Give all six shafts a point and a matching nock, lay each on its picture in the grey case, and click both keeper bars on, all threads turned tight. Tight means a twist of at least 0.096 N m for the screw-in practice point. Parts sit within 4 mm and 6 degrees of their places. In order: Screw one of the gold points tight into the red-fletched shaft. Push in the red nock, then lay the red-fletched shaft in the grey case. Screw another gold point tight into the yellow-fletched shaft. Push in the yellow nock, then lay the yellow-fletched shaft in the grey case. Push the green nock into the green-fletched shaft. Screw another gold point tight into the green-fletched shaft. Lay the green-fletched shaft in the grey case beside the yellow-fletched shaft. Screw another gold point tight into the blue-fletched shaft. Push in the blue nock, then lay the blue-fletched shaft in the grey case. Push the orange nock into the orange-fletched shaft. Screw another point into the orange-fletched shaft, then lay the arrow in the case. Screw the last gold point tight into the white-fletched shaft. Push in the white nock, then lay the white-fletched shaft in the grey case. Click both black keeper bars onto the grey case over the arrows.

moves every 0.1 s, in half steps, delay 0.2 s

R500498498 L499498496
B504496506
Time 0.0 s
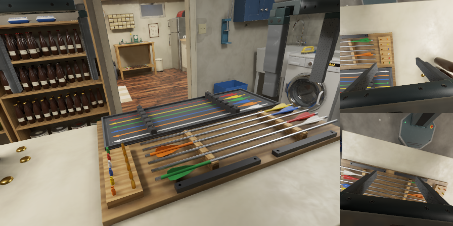C525 R560531342500600500409500458128e644476343 L443521346500600500410500457128e412475270

B513487520
L500500502 B522478535
B526473541
B523476536
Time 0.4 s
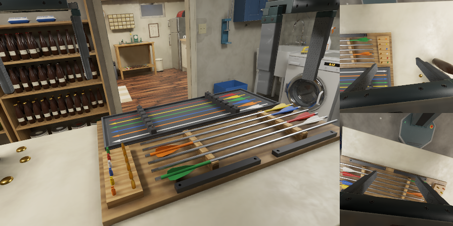C525 R556530346500600500411500454128e641476349 L439521345500600500411500454128e412475269

R503498497 B514487521
hold
hold
hold
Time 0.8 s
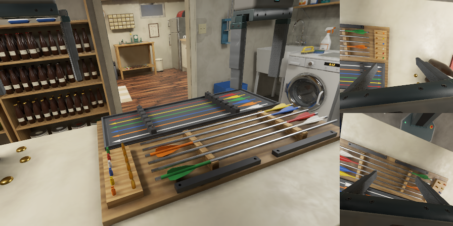C525 R549532360500600499415499447128e632476370 L433522350500600499416499446128e411475268

hold
hold
hold
hold
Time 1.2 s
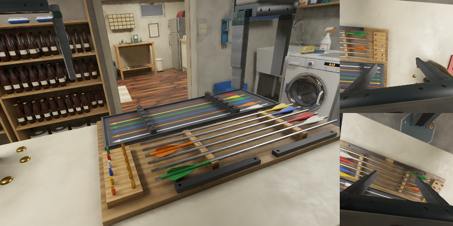C525 R548530357500600500416500446128e631476369 L432521346500600500416500446128e410475267

hold
hold
hold
hold
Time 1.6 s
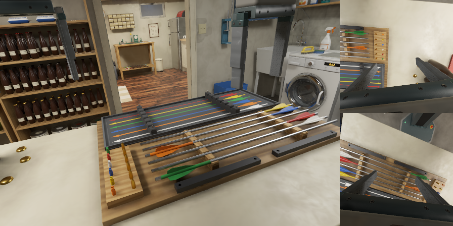C525 R549530357500600500415500447128e632476369 L432521347500600500416500446128e411475267

hold
R502504499500510500492 L502502499507504506497
R506512499500524500466 L505506497515508514488
R510532511500548500500 L504518507532518530500
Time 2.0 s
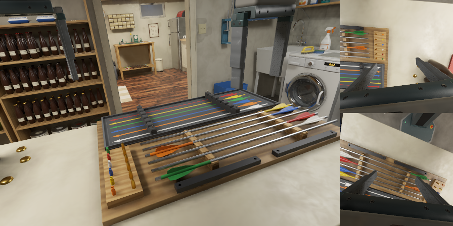C525 R548531358500600500415500447123e631476369 L432521347500600500416500446127e411475267

R512552526500570500467 L503530519547526544488
R514574543500594500500e518532502 L506540534561536554500
R513586555500610500463e518534502 L510542542570546558489
R514596559500618498500e517538504 L517542539573550555500
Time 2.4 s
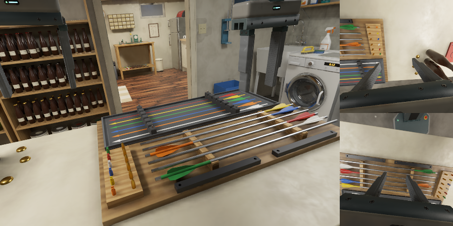C525 R550537360500600499404500473061e633479369 L432525349482597519411493455104e407475263

R516598560500622498493e516540504 L522536534570554550488
R516598560502622500500e516544504 L526532529565554545500
R516596560502622500500e514540503 L529528526562554542488
R515588555502614500500 L534526521558554539500
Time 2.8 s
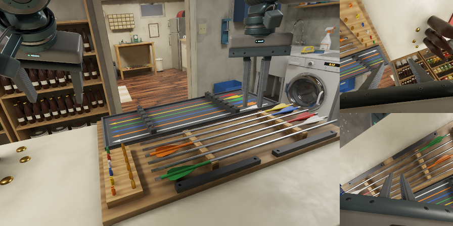C525 R552553370501600499408501539024e637485370 L434532357466572561406477475081e400482254

R515578549502602500500 L537524517555556536488
R512560536502576499500 L540524512553558538500e464610429
R508540525502552500500 L541524508552562540489
R503522513502530500500 L547528501547568544500
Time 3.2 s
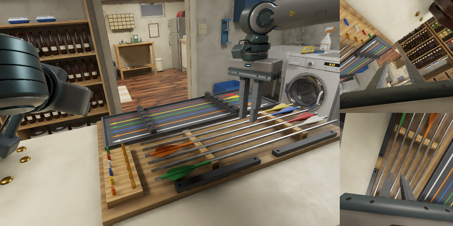C525 R555567380500600499449501586024e639491370 L440537361478540589408461494057e394498245

R501508504502514500500 L550534498541574551488
L553538492531578557500
L550542490523580559491
L548546487511580563500
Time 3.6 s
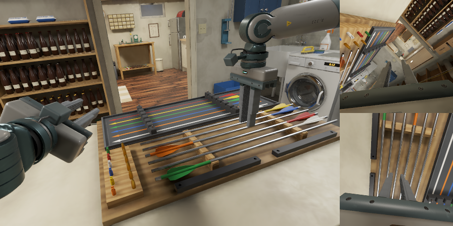C525 R556572382500600499466501594024e639493370 L448542362508514599423438515034e389515233

L545548484503582565500
L546550482493584570500
L544550480484584574500e509432564
L543552476477584579500e520400595
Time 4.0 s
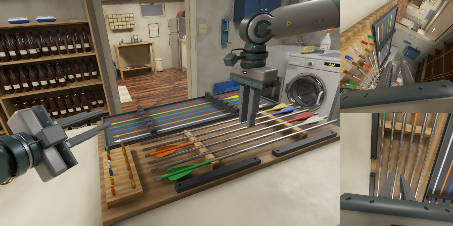C525 R555571382500600500466500594024e639493370 L457549360547517587462416537025e389520227

L537554474469580585500
L531552473464576590500
L526548471460570595500
L519544472459564599500
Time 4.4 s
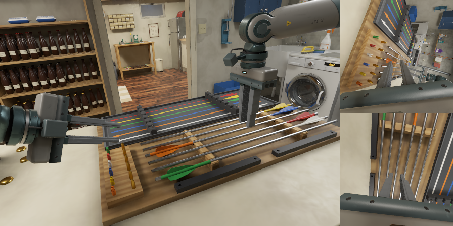C525 R555571382500600500466500594024e639493370 L464558357566553554523418552025e391506239

L512538474459558601500
L510532478464550598500
L504524483468540589500
L501516486477530568500
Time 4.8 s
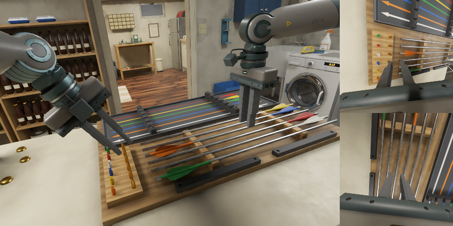C525 R556572382500600500466500594024e639493370 L468566352538591517577458547025e406481264

L500508490484520548500
L500504492491512527500
hold
hold
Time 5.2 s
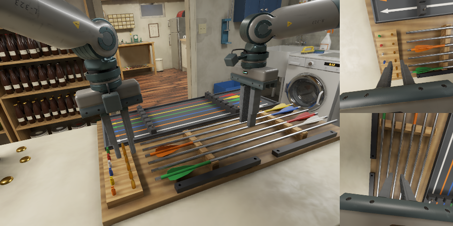C525 R556572383500600500466500594024e639493370 L468569351504600501593496536025e427466281

hold
hold
hold
hold
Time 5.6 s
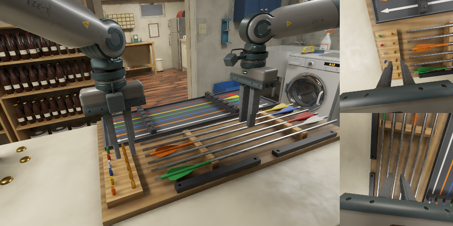C525 R556571382500600500466500594024e639493371 L468570350500600500594500534025e430465283

R499496496 L501498496
R499496494 L501496494
hold
hold
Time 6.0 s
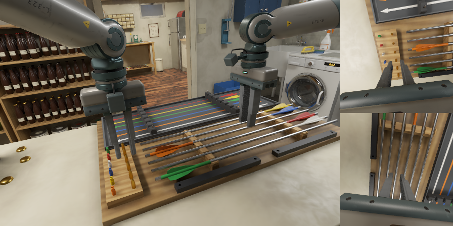C525 R556571382500600500466500594024e639493370 L468570351500600500594500534025e430465284

hold
hold
R499508498 L499510498
R499520498 L499520498
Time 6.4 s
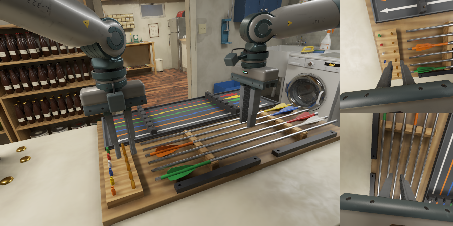C525 R556571382500600500466500594024e639493370 L469569350500600500594500534025e430465283

R499538498 L499538496e505520514
R500548498 L499550498
R500550498 L499552496
R501544496 L499544498502500500500
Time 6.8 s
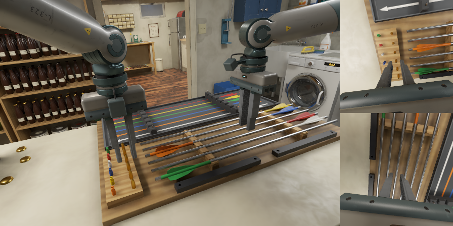C525 R556575382500600500466500594024e639495371 L468573350500600500594500534025e430466284

R499530496 L499530498
R499518496502500500500e495502503 L497518495
L499508496
R499500498502500500476 L499502496500500500475
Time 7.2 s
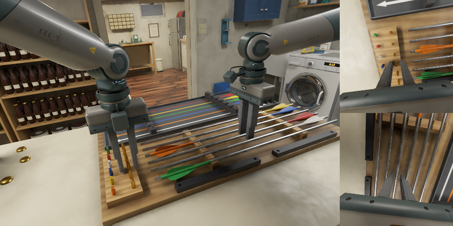C525 R556583382500600500466501594024e638498371 L468581350500600500594500534025e431470286

hold
R499498498500500500500
hold
L500496498
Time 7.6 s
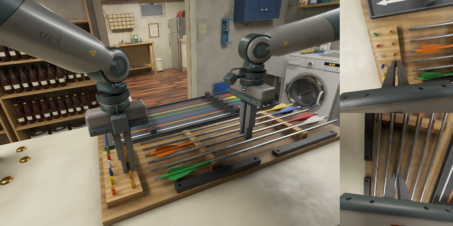C525 R556583382500600500466500594008e638498371 L468581350500600500594500534007e431470287

R501492496 L500490498
R501484496 L500482498
R500468498 L500464498500494498500
R500452498 L501448496501484494500
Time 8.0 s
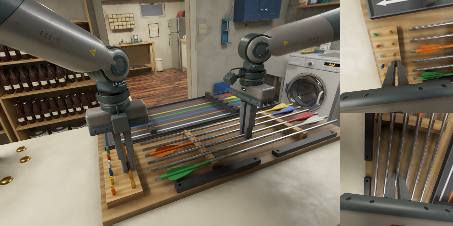C525 R556583382500600500466500594008e638498372 L468581350500600500594500534007e431470287

R504434499 L503436497500460484500
R508420500 L509434496501436471500
R515412499 L513436499498408458500
R520408503 L516440500494388449500
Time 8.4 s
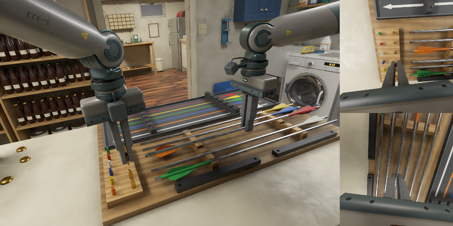C525 R556575382500600500466500594008e639496371 L469573350505600501588495546007e429467284

R524406504e518466484 L516442502485378443500e444504441
R526408504e518466484 L518442502478376439500
R528408505e518468484 L516440502468378437500
R530410503e516474485 L516440502461382433500
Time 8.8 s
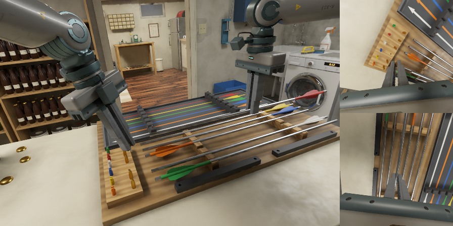C525 R559560383500600500466500594008e643491368 L471563351531595508540480589007e421465274

R530408505e512472486 L516438502452388428500
R528408505 L514438501444392425500
R528408505 L514436501435400422500
R528410505 L512436501429406421500
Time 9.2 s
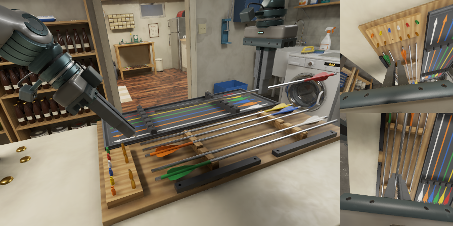C525 R564545384500600500466500594008e647486365 L474553351556581518469501595007e413467265

R528414505 L512436501422416417500
R524420504 L512434501418422416500
R520436503 L510434500412432413500
R515452499 L508432500406440411500
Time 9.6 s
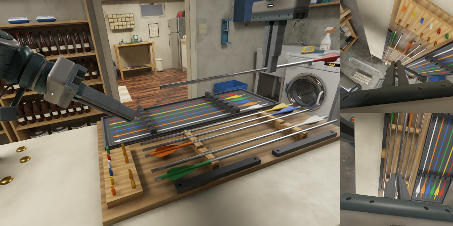C525 R569531386500600500466500594008e649482363 L477543352577558525439556556007e406472258

R509472498 L506432499403452410500
L506432499401460410500
L511438498406472415500e499522512
Re496492499 L515444499414480421500e526474535
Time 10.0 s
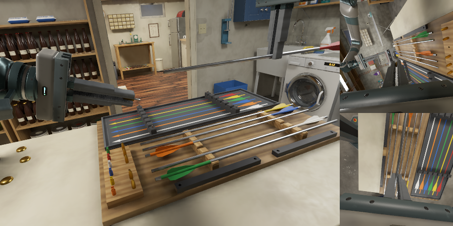C525 R571524386500600500466500594008e649480362 L478532352590530530469595496007e402478255

L522454503431486436500e549446553
L530464512449490455500e558438559
L534478514470494472500e547460551
L532488514e532480537
